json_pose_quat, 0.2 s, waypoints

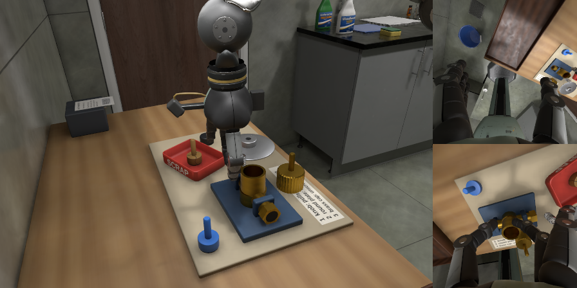R 469 -433 122, -1 0 -100, -57 -82 0, 25, tips 0 -22 145, 23 96 135, 0 20 146, -23 100 131. L 556 -11 392, 0 0 -100, 0 -100 0, 126, tips 0 76 145, 23 -74 147, 0 -74 147, -23 -74 147. Camera 794 -105 428, -58 -65 -50, -72 69 -5
{"right": {"position": [0.469, -0.433, 0.122], "rotation": [0.001, -0.954, 0.299, 0.004], "gripper": 0.025, "thumb": [0.000, -0.022, 0.145], "index": [0.023, 0.096, 0.135], "middle": [0.000, 0.020, 0.146], "ring": [-0.023, 0.100, 0.131]}, "left": {"position": [0.556, -0.011, 0.392], "rotation": [0.001, -1.000, 0.000, -0.001], "gripper": 0.126, "thumb": [0.000, 0.076, 0.145], "index": [0.023, -0.074, 0.147], "middle": [0.000, -0.074, 0.147], "ring": [-0.023, -0.074, 0.147]}}

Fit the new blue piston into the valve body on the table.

{"right": {"position": [0.505, -0.405, 0.107], "rotation": [0.003, -0.971, 0.240, 0.002], "thumb": [0.000, -0.023, 0.145], "index": [0.023, 0.100, 0.131], "middle": [0.000, 0.021, 0.146], "ring": [-0.023, 0.103, 0.129]}, "left": {"position": [0.557, -0.011, 0.392], "rotation": [0.001, -1.000, 0.000, 0.000]}}
